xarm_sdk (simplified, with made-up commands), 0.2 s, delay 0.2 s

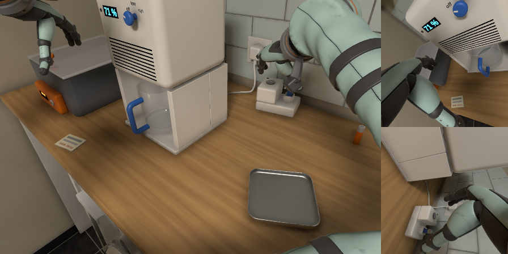R 539 -500 173, 40 -36 -85, 79 60 12, 81, tips 12 -9 104, 18 88 105, 3 88 106. L 469 -90 267, 0 0 -100, -100 0 0, 81, tips 13 31 89, 18 -110 90, 3 -111 91. Camera 16 -324 425, 82 4 -57, -1 -100 -7
right.set_servo_cartesian([539.0, -500.1, 172.8, 172.0, 31.3, 123.0])
right.set_gripper_position(850)
right.move_thumb(12.5, -8.9, 103.7)
right.move_index(17.9, 87.5, 104.8)
right.move_middle(3.4, 88.2, 105.6)
left.set_servo_cartesian([469.2, -89.9, 266.9, 179.9, 0.1, -90.0])
left.set_gripper_position(850)
left.move_thumb(13.0, 31.3, 89.0)
left.move_index(17.8, -109.6, 90.0)
left.move_middle(3.3, -110.9, 90.8)

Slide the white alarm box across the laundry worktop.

right.set_servo_cartesian([613.5, -503.7, 134.9, 175.9, 40.6, 138.1])
right.move_thumb(12.6, -9.2, 104.3)
right.move_index(17.8, 87.1, 105.3)
right.move_middle(3.4, 87.6, 105.8)
left.set_servo_cartesian([469.4, -89.8, 266.9, 179.9, 0.1, -90.0])
left.move_thumb(13.0, 31.6, 88.8)
left.move_index(17.8, -109.6, 89.9)
left.move_middle(3.4, -111.1, 90.8)
